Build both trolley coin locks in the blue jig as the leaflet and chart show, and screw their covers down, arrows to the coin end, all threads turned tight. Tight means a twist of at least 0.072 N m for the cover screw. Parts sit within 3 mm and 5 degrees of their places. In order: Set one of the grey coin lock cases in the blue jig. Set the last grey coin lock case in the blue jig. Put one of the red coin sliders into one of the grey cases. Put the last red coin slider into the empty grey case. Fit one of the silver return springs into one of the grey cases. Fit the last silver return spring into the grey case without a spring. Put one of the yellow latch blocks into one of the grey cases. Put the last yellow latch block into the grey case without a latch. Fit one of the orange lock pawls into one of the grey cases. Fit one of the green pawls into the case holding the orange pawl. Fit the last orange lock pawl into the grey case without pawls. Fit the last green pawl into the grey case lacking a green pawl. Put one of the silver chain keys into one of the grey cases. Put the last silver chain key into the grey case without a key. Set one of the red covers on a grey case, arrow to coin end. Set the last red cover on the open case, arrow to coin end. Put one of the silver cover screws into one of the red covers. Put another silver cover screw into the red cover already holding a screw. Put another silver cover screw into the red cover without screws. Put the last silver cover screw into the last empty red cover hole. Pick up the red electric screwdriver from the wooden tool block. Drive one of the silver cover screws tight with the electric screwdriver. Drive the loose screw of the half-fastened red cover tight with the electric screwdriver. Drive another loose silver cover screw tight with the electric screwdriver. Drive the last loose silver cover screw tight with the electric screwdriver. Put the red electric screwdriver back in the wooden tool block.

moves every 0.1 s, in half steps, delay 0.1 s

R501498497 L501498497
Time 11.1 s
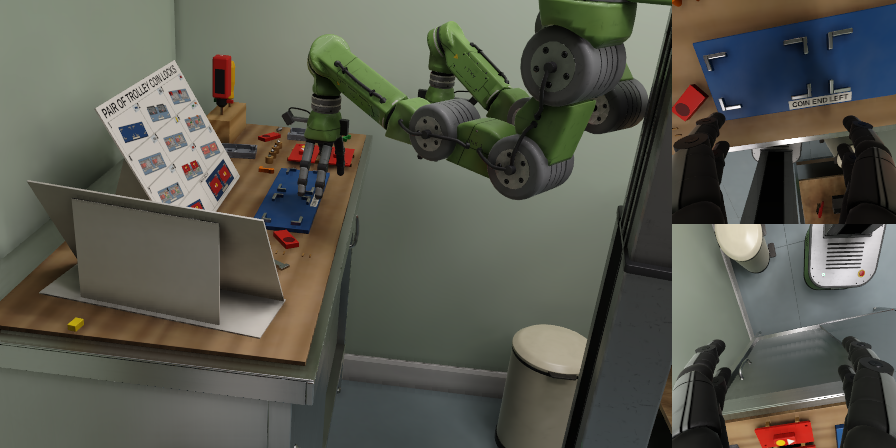C524 R568627671500600500470500405126t518426647i518574647m482574647r482426647e611591612 L500627603500600500530500595126t518574647i518426647m482426647r482574647e552580547

B503497503
B511489510
B523479519
B534469528
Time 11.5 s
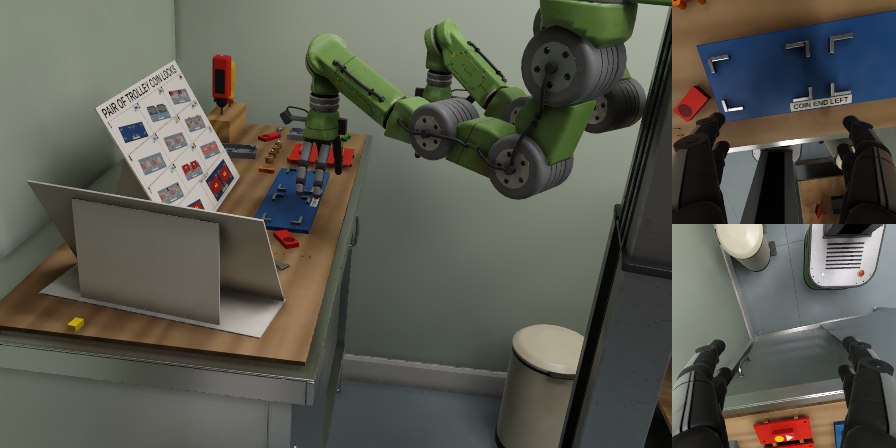C524 R563626673500600501472500404126t518426647i518574647m482574647r482426647e606591617 L497626603500600500528500596126t518574647i518426647m482426647r482574647e549580551

B542462534
B546459538
B545460537
B541464534
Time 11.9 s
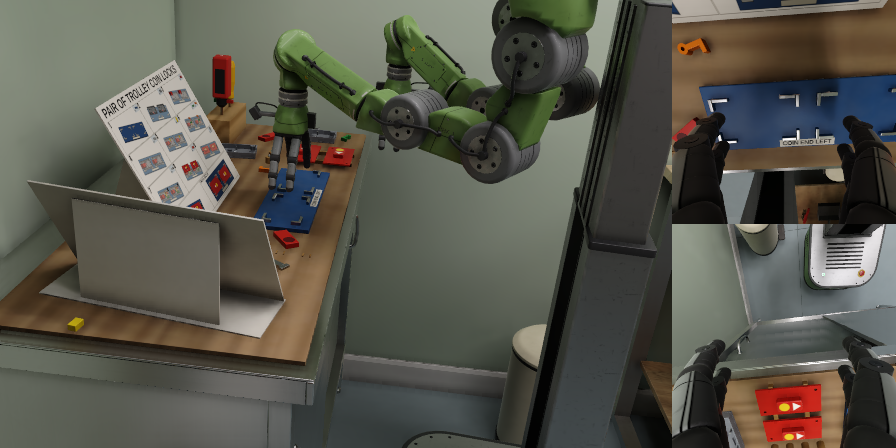C524 R536628689500600499482499402126t518426647i518574647m482574647r482426647e587591636 L478628613500600499518501598126t518574647i518426647m482426647r482574647e536580564

B533470528
B523479520
L509496490 B511490510
hold
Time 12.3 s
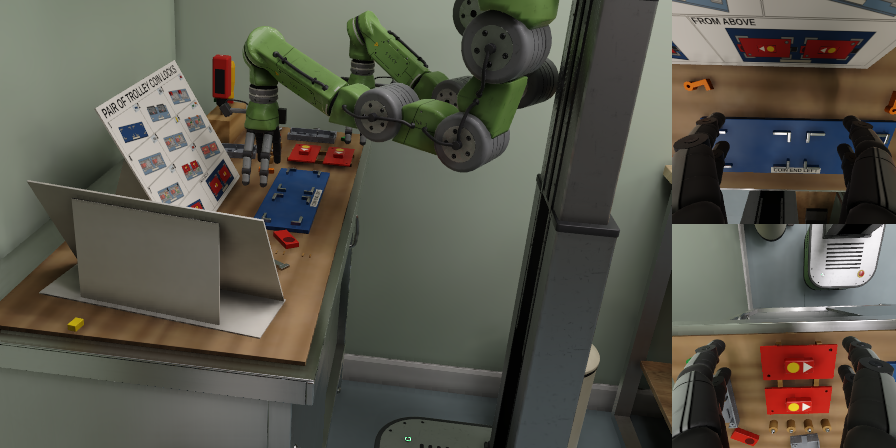C524 R521628695501600500488500401126t518426647i518574647m482574647r482426647e575591645 L467628616501600500512500599126t518574647i518426647m482426647r482574647e529580570

hold
hold
hold
hold
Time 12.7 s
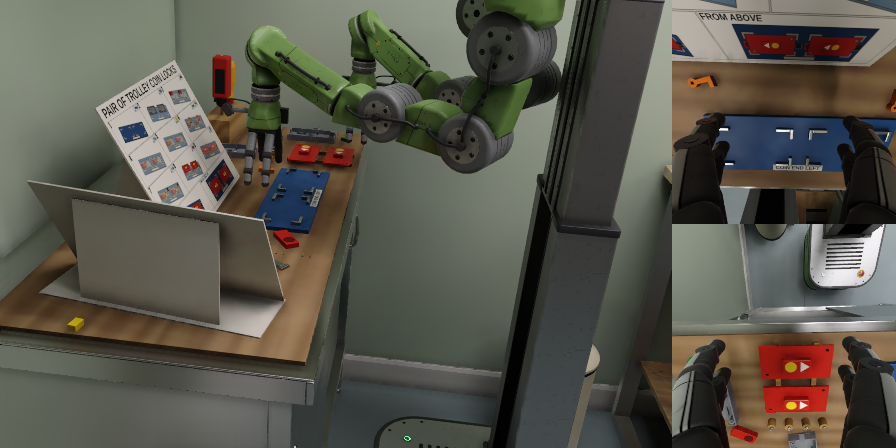C524 R523627694500600500488500401126t518426647i518574647m482574647r482426647e575591645 L469627614500600500512500599126t518574647i518426647m482426647r482574647e529580570

hold
hold
hold
hold
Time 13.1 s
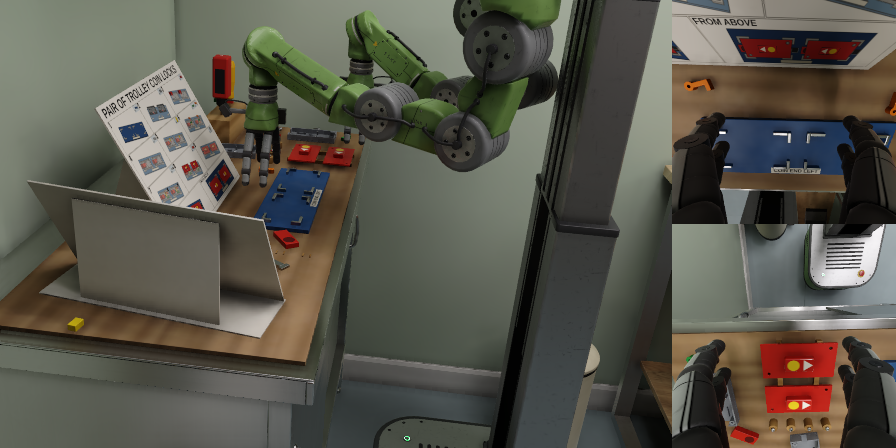C524 R521627695500600500488500401126t518426647i518574647m482574647r482426647e575591645 L468628616500600500512500599126t518574647i518426647m482426647r482574647e529580570

hold
E505501
E520502
E538504
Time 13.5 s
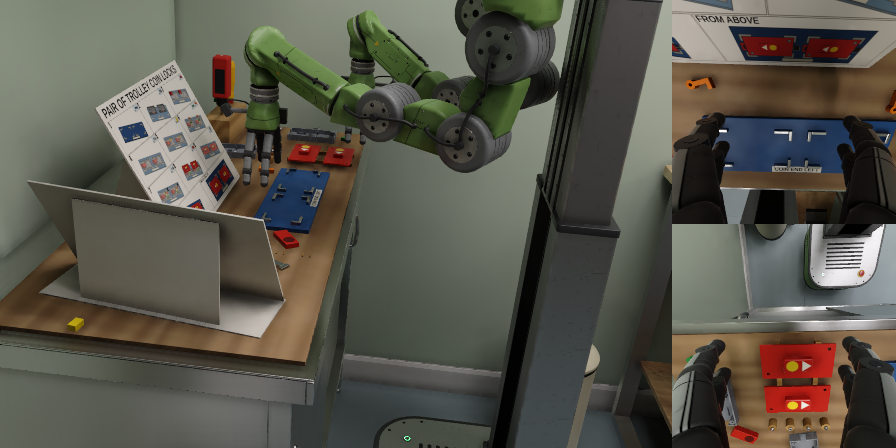C524 R522627695500600500488500401126t518426647i518574647m482574647r482426647e575591645 L468627615500600500512500599126t518574647i518426647m482426647r482574647e529580570

E545505
E535504
hold
hold
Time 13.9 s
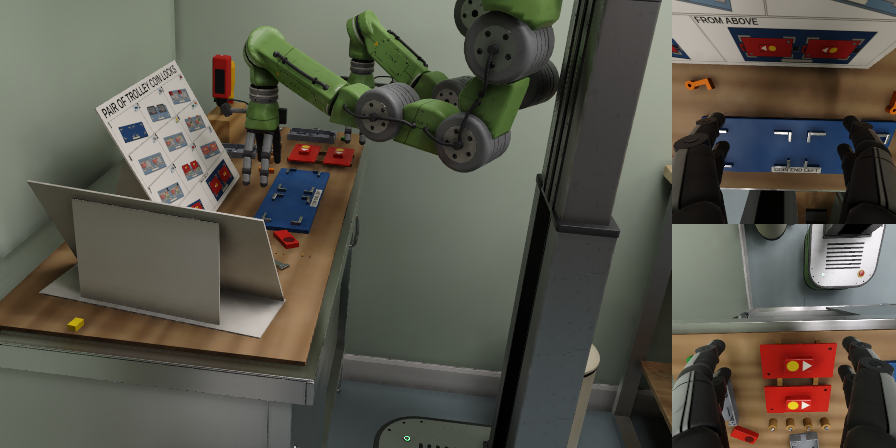C524 R522627695500600500488500401126t518426647i518574647m482574647r482426647e575591645 L468627615500600500512500599126t518574647i518426647m482426647r482574647e529580570

hold
hold
hold
hold
R491496511t500503500i500497500m500497500r500503500 L496490486
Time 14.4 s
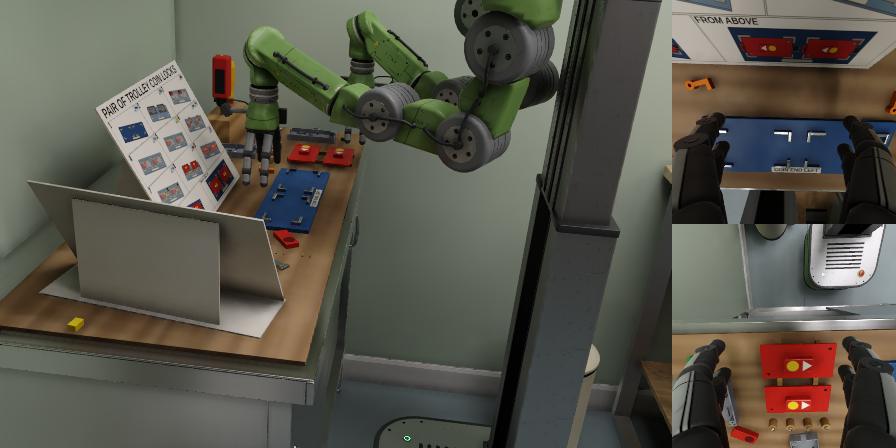C524 R522627695500600500488500401126t518426647i518574647m482574647r482426647e575591645 L468627615500600500512500599126t518574647i518426647m482426647r482574647e529580570

R477494527t500509500i500491500m500491500r500509500 L489484475
R460490550t500512500i500488500m500488500r500512500 L478476458
R448490565t500510500i500489500m500489500r500511500 L471474445
R442490578t500508500i500489500m500489500r500511500 L460474427
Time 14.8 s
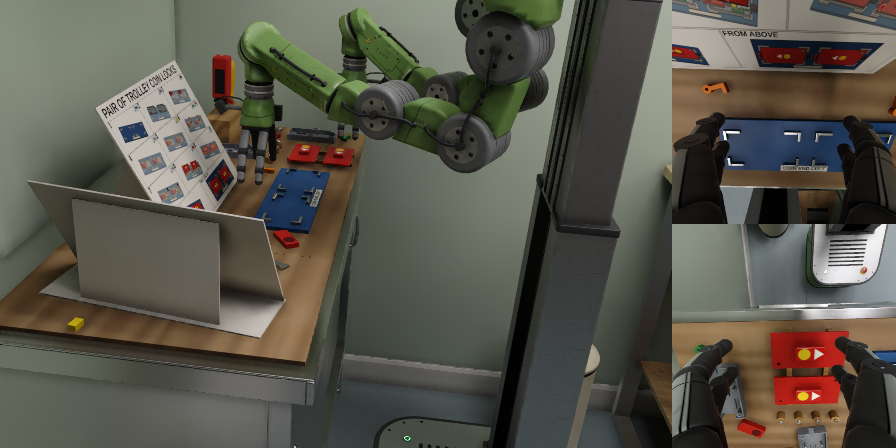C524 R516626702501600499488500401111t518436647i518563647m482563647r482437647e569590650 L465624609500600500512500599126t518574647i518426647m482426647r482574647e528579569

R438494585t500506500i500489500m500489500r500511500 L454478413
R439502587t500505500i500491500m500491500r500509500e433482573 L451486403
R439514587t500506500i500496500m500496500r500504500e441478570 L449494402
R446526580t500505500i500501500m500501500r500499500 L456498413
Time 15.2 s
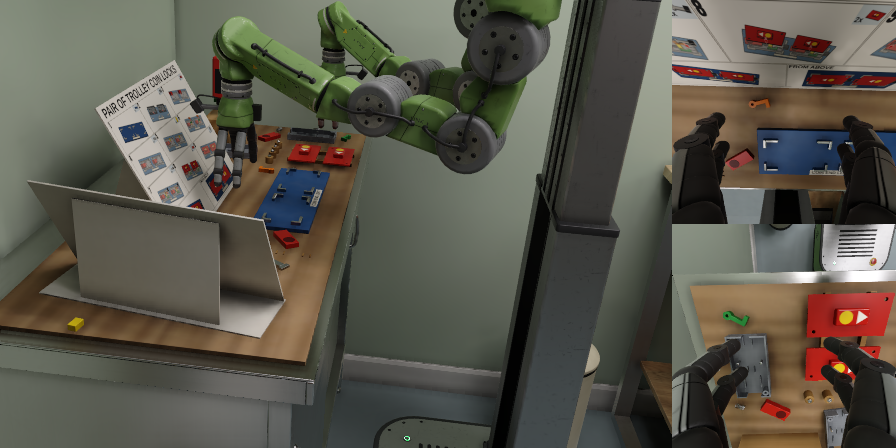C524 R503627719501600499488499401092t518444647i518552647m482552647r482448647e556586665 L455620592500600500512500599126t518574647i518426647m482426647r482574647e524575562

R453532573t500506501i500485500m500485500r500515500 L464498428
R463528557t500498500i500499500m500499500r500501500 L473498447
R475520540t500502499i500500499m500500499r500500499 L481500462
R488510520t500501499 L491498477
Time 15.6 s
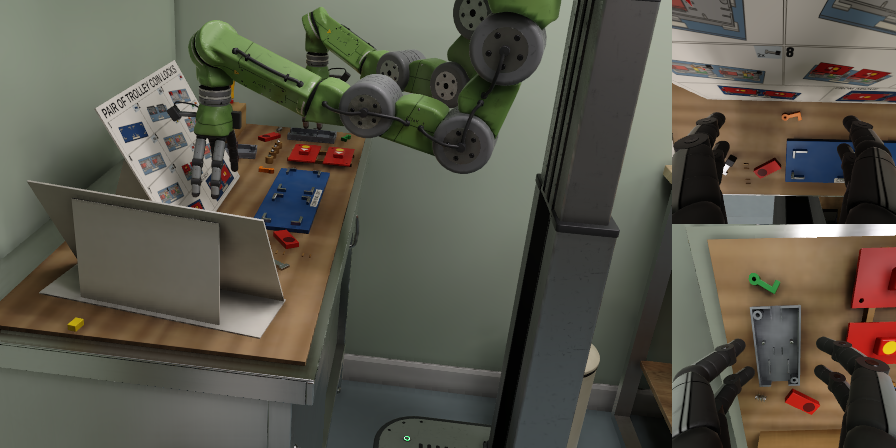C524 R493633733501600499488499401082t518448647i518546647m482546647r482454647e546584677 L448620579501600500512500599126t518574647i518426647m482426647r482574647e520574556

hold
Ri500501500m500501500r500499500
R504498498502498502500
R502498498
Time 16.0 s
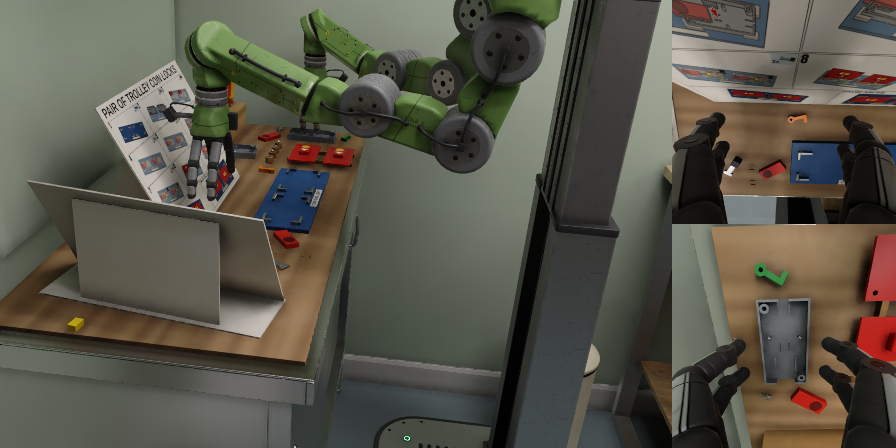C524 R492633735500600500488500401084t518450647i518550646m482550646r482450646e544584679 L447620577500600500512500599126t518574647i518426647m482426647r482574647e519574555

hold
hold
hold
R503498496 L504498498
R505496495 L505498495
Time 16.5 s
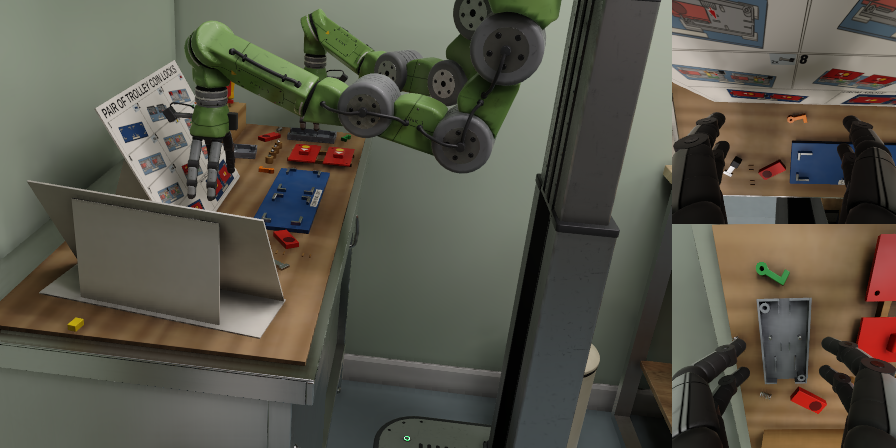C524 R492634735500600500489500401084t518450647i518550647m482550647r482450647e545584679 L447620577500600500512500599126t518574647i518426647m482426647r482574647e520574555

hold
hold
L502498498
hold
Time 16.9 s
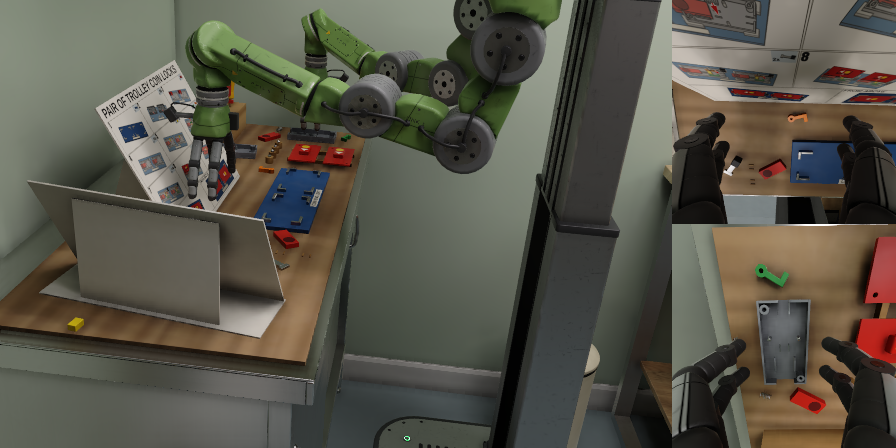C524 R493633735500600500489500401084t518450647i518550647m482550647r482450647e545584679 L447620577500600500512500599126t518574647i518426647m482426647r482574647e520574555

R502506498
R501518496
R503528496
R503534496500500500500
R502530498
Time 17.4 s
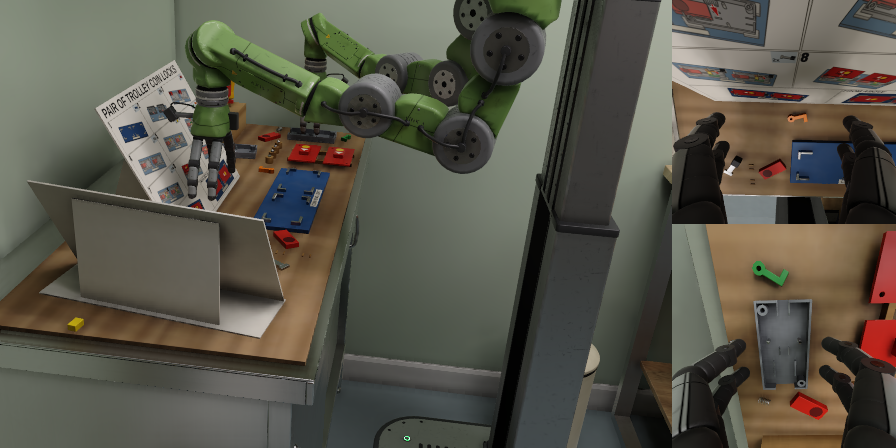C524 R493638734500600500489500401084t518450647i518550647m482550647r482450647e545587678 L447620577500600500512500599126t518574647i518426647m482426647r482574647e520574555

R502522498
R502512498
hold
hold
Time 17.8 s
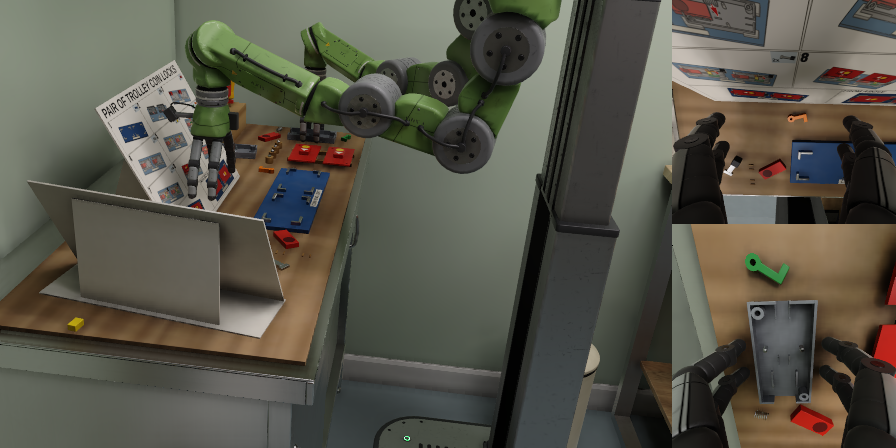C524 R493643735500600500489500401084t518450647i518550647m482550647r482450647e545589678 L447620577500600500512500599126t518574647i518426647m482426647r482574647e520574555

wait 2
Rt500503500i500497500m500497500r500503500
Rt500509500i500491500m500491500r500509500
Rt500512500i500488500m500488500r500512500
Ri500488500m500488500r500512500
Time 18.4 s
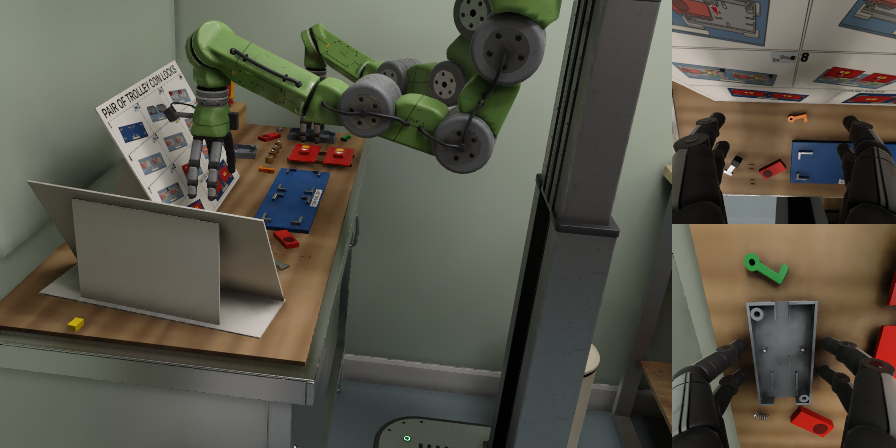C524 R493643735500600500489500401074t518455647i518546647m482546647r482454647e545589678 L447620577500600500512500599126t518574647i518426647m482426647r482574647e520574555

Ri500495500m500495500r500505500
Rt500502500i500496500m500496500r500504500
Rt500510499i500485498m500485498r500515498
Rt500517497i500475495m500475495r500525495
Rt500520496i500471493m500471493r500529493
R502496498i500472494m500472494
R502486498
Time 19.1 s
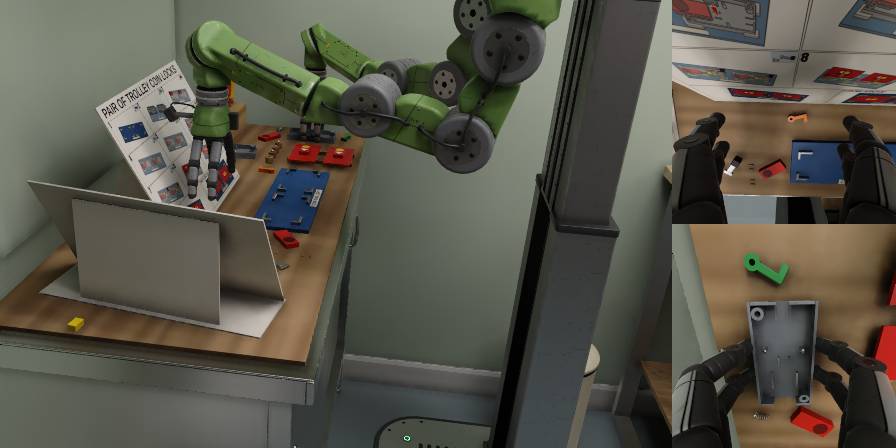C524 R493643735500600500489500401062t518461647i518539646m482539646r482461646e545589678 L447620577500600500512500599126t518574647i518426647m482426647r482574647e520574555

R501474496
R495464480500494500500
R489460461500486500500
R480464440500478502500
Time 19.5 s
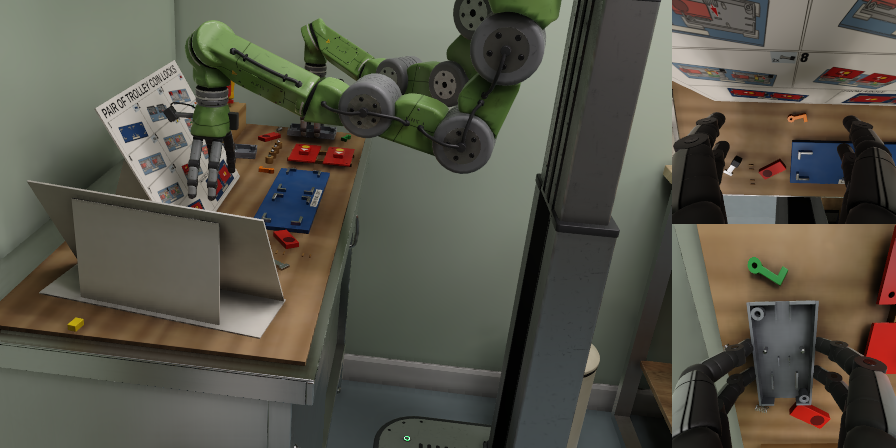C524 R492638733500600500491500400062t518461647i518539646m482539646r482461646e545587676 L447620577500600500512500599126t518574647i518426647m482426647r482574647e520574555

R476470424500470502500
R473480417500464502500
R474484421502464502500
R478488426500464502500
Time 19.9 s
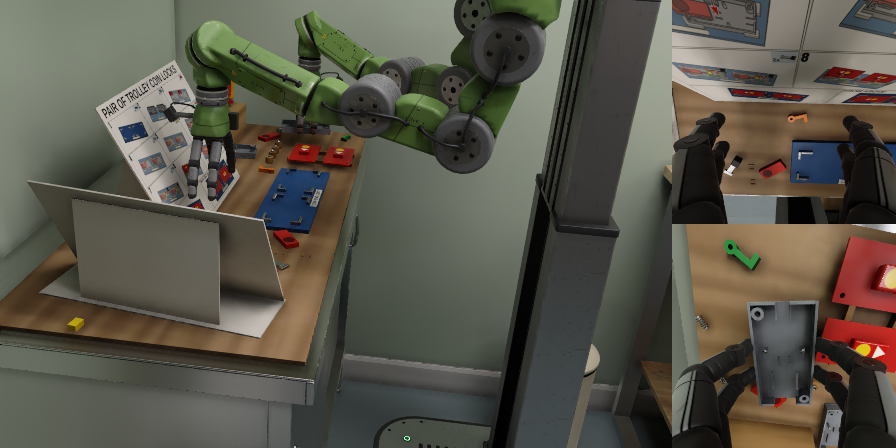C524 R487632718498600501513501401062t518461647i518539646m482539646r482461646e546587668 L447620577500600500512500599126t518574647i518426647m482426647r482574647e520574555

R481488430500464502500
R483490430500464502500
R485492431502464502500
R489494433502464502500
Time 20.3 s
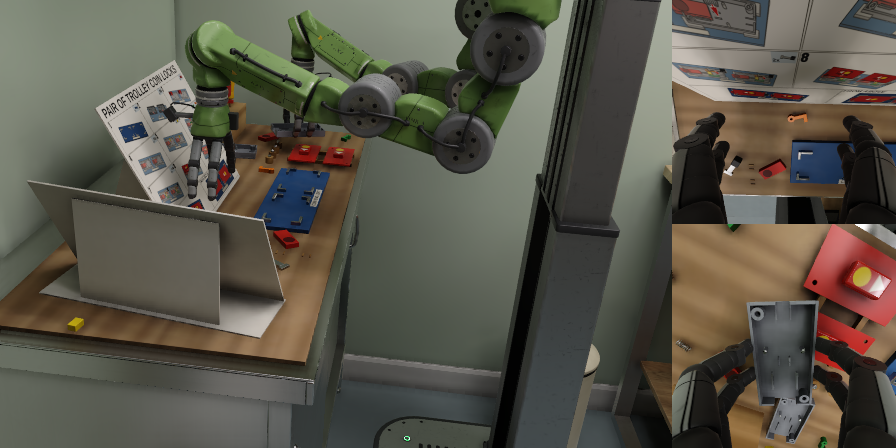C524 R483631704497600501538503407062t518461647i518539646m482539646r482461646e547588660 L447620577500600500512500599126t518574647i518426647m482426647r482574647e520574555

R491494433502464502500
R493496432500464502500
R495496434500464502500e512496470 Le496502501
R497496434502464502500
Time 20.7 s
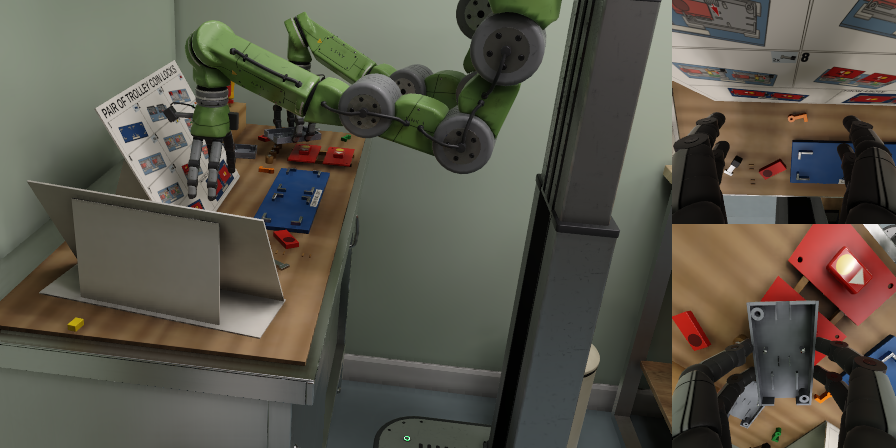C524 R481630692495600502557505418062t518461647i518539646m482539646r482461646e549589655 L447620577500600500512500599126t518574647i518426647m482426647r482574647e520574555

R499498434502464502500
R501500433502464502500
R503500433502464502500
R505500431502464500500
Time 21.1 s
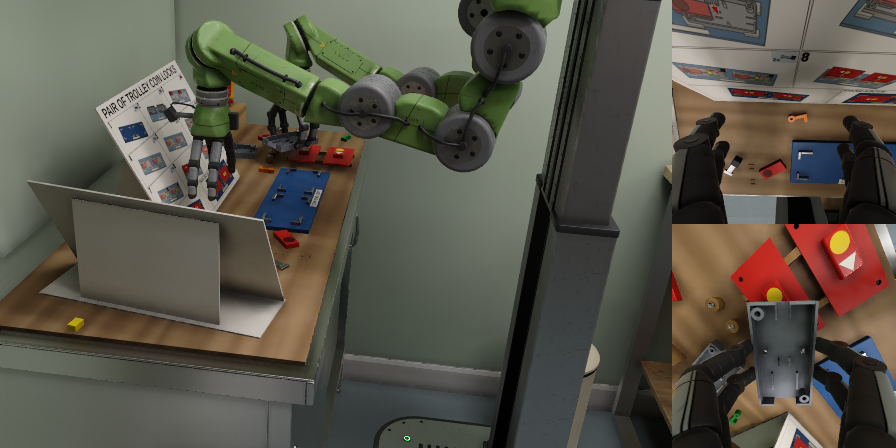C524 R480630677493600503578507438062t518461647i518539646m482539646r482461646e554589648 L447620577500600500512500599126t518574647i518426647m482426647r482574647e520574555

R509500428502466500500e517512476
R513500426502466502500
R515502426504464501500
R520502423504464501500e527516476 Le498496500
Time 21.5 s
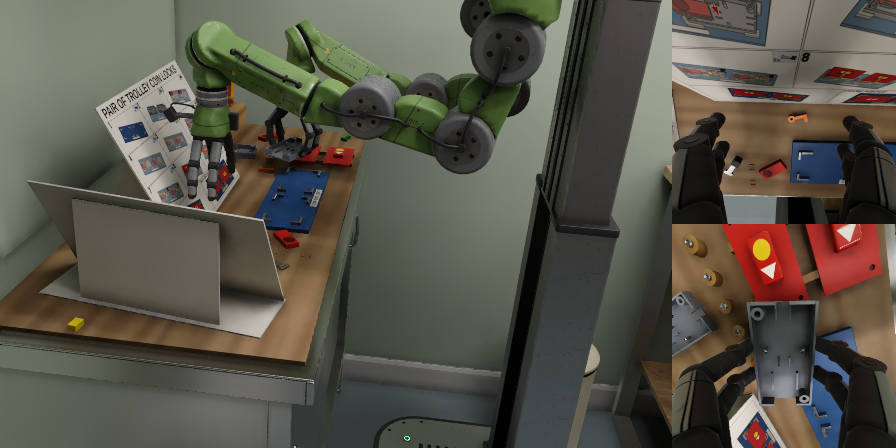C524 R481630664492600503590509457062t518461647i518539646m482539646r482461646e558591644 L447620577500600500512500599126t518574647i518426647m482426647r482574647e520574555

R524506418504466499500
R524510422502470500500
R522512433502474500500
R516518454500482500500
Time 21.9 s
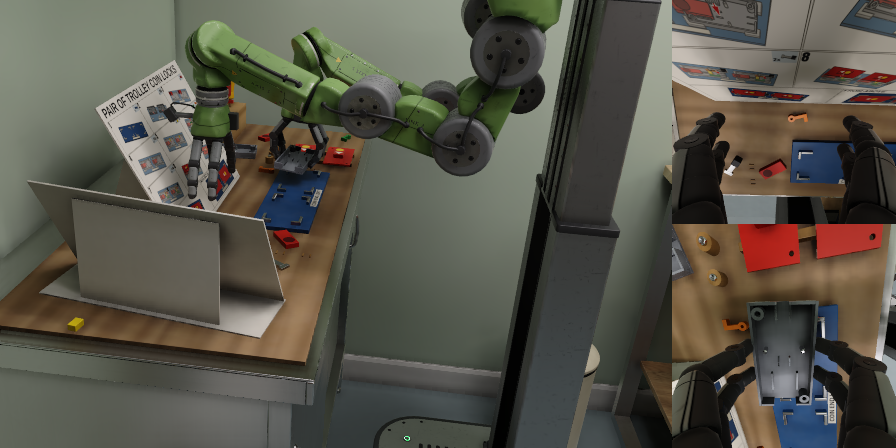C524 R486632646490599504598510482062t518461647i518539646m482539646r482461646e566594638 L447620577500600500512500599126t518574647i518426647m482426647r482574647e520574555

R509520473
R505514489
hold
hold
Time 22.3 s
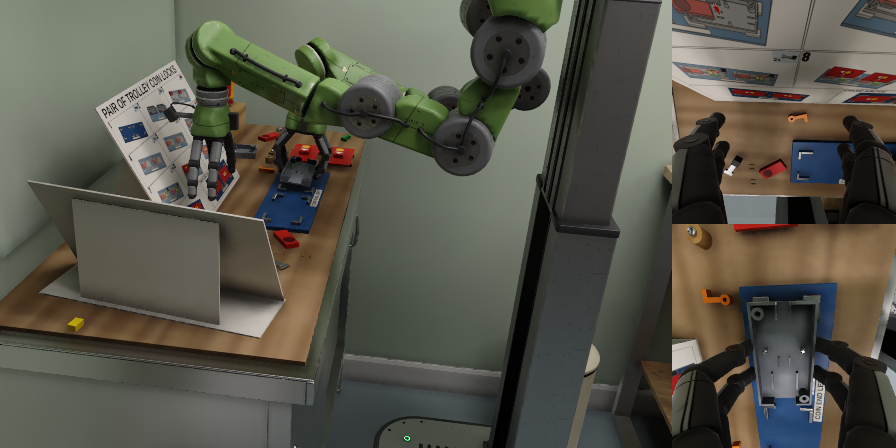C524 R488635641490599504599510488062t518461647i518539646m482539646r482461646e567596637 L447620577500600500512500599126t518574647i518426647m482426647r482574647e520574555

hold
hold
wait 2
R500498502
hold
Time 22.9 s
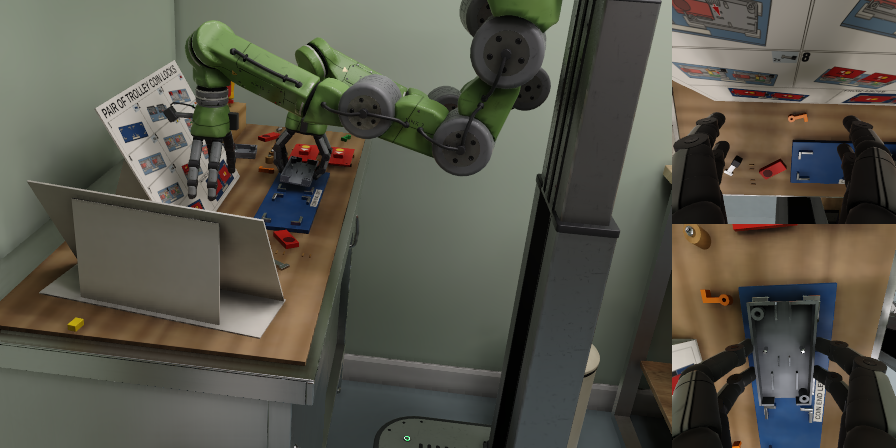C524 R488635642490599504599510488062t518461647i518539646m482539646r482461646e567596638 L447620577500600500512500599126t518574647i518426647m482426647r482574647e520574555

hold
hold
R502506500500498502500
R502512500
R502512500
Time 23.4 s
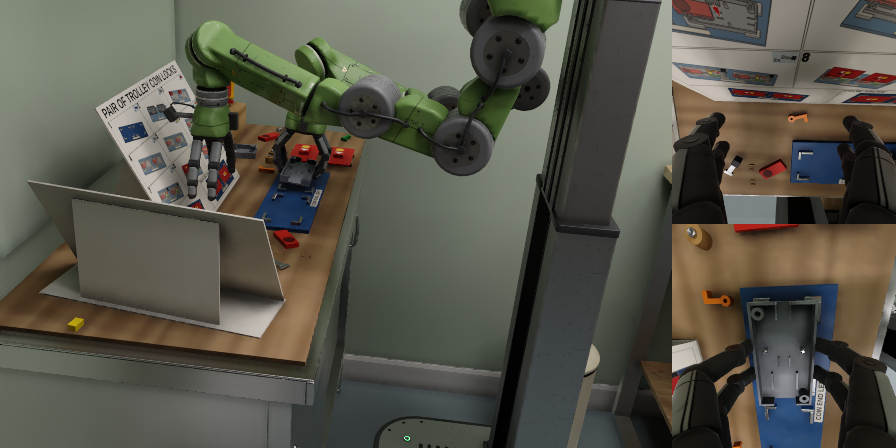C524 R487636642490599504599510488062t518461647i518539646m482539646r482461646e567596638 L447620577500600500512500599126t518574647i518426647m482426647r482574647e520574555

R502506500
R501502496
R503502492
R501502494498500500500
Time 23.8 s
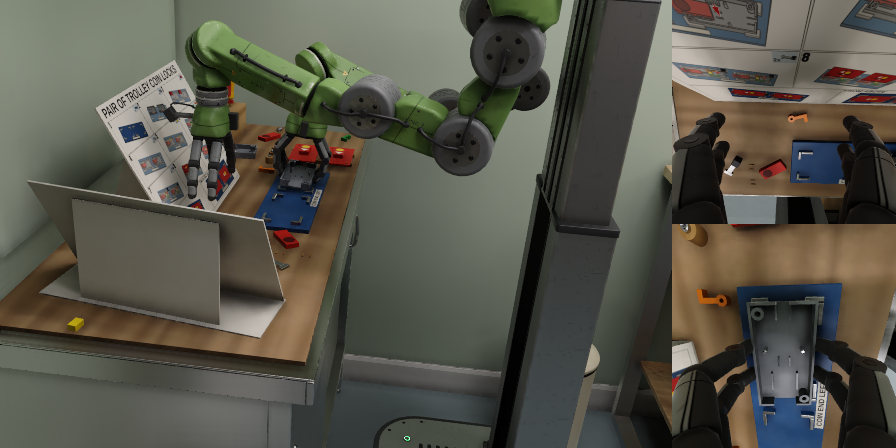C524 R487638642490599504599511488062t518461647i518539646m482539646r482461646e568598638 L447620577500600500512500599126t518574647i518426647m482426647r482574647e520574555

R504504498496500501500
R506502499
R510502499498500500500
R506502499499500494500
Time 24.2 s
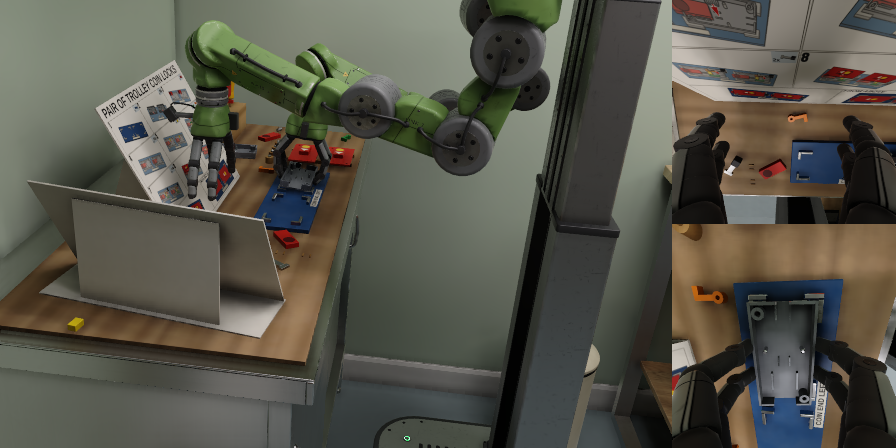C524 R488639641490599502599510488062t518461647i518539646m482539646r482461646e568598638 L447620577500600500512500599126t518574647i518426647m482426647r482574647e520574555

R500502500498500486500
R498506502498500484500
R498508502498500488500
R498506502
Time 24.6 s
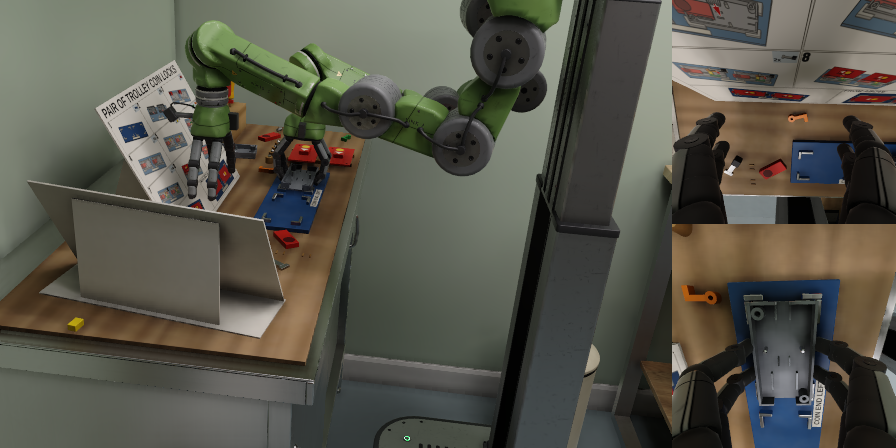C524 R488640641498600500599502488062t518461647i518539646m482539646r482461646e564596638 L447620577500600500512500599126t518574647i518426647m482426647r482574647e520574555

R500500500
hold
hold
hold
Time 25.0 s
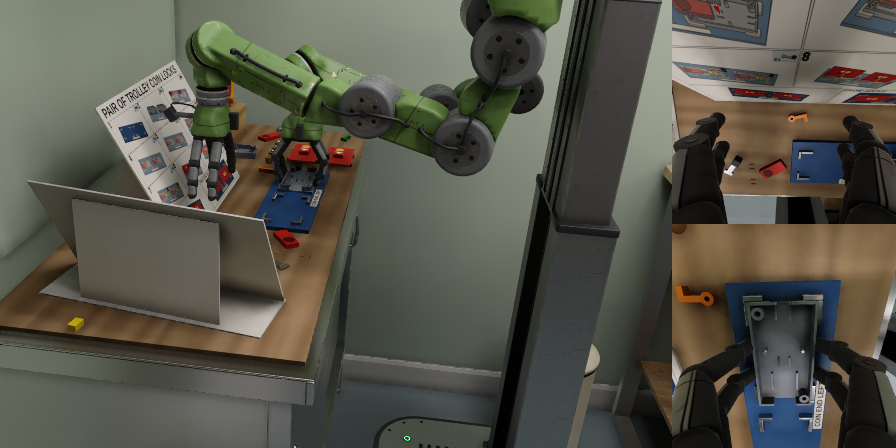C524 R488640641500600500599500488062t518461647i518539646m482539646r482461646e563595638 L447620577500600500512500599126t518574647i518426647m482426647r482574647e520574555

hold
R502500500500500500500t500509499i500486498m500486498r500514498
Rt500499500i500499500m500499500r500500501
Ri500501500m500501500r500499500
Rt500499500i500501500m500501500r500499500
Rt500498500i500502500m500502500r500498500
Rt500497500i500502500m500502500r500498500
Rt500494500i500506500m500506500r500494500
Ri500505500m500505500r500495500
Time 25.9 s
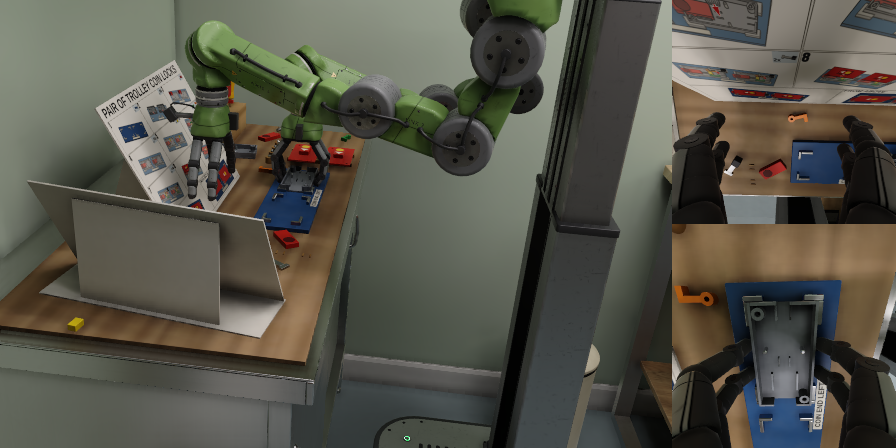C524 R488640641500600500599500488069t518457647i518542646m482542646r482458647e563596638 L447620577500600500512500599126t518574647i518426647m482426647r482574647e520574555

Rt500497500i500503500
Rm500501500r500499500
R502496500
R502490500
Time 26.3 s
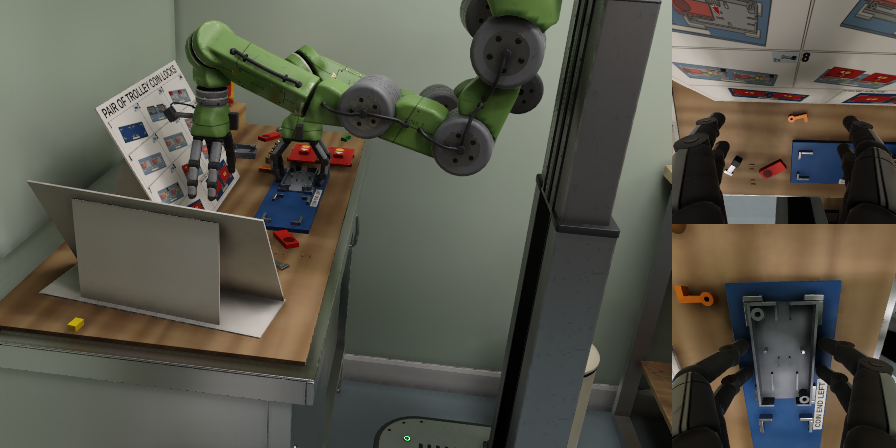C524 R488640641500600500599501488077t518453647i518546646m482546646r482454647e563595638 L447620577500600500512500599126t518574647i518426647m482426647r482574647e520574555

R502478500
R502468500
R502462500
R502462500
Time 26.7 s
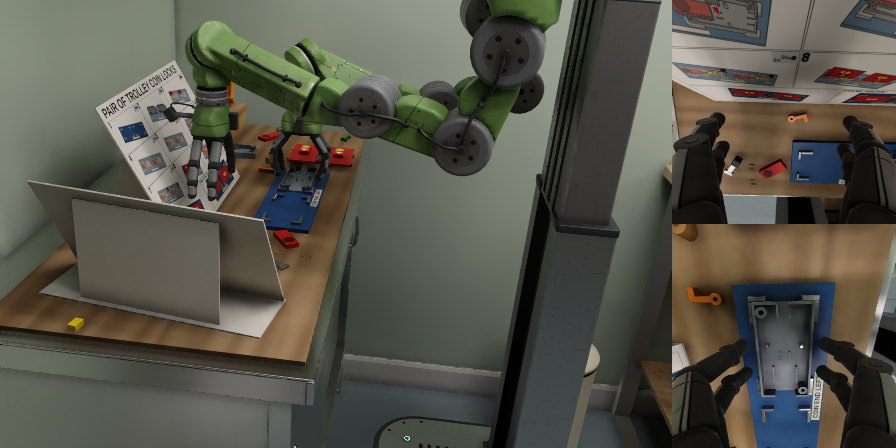C524 R488635642499600500599501488077t518453647i518546646m482546646r482454647e563592638 L447620577500600500512500599126t518574647i518426647m482426647r482574647e520574555

R502470500
R502484498
hold
hold
